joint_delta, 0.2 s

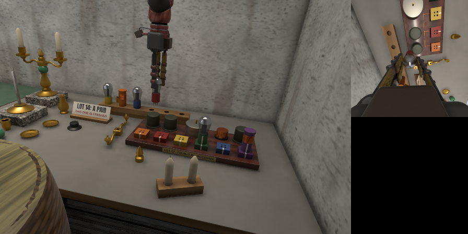R joints 10 34 23 67 0 55 88, 729 -123 193, 1 0 -100, -99 14 -1, 39. Torso joints 274. Camera -91 -339 423, 90 15 -40, 19 -98 8

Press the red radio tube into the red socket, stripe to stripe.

R512466515537497485300491
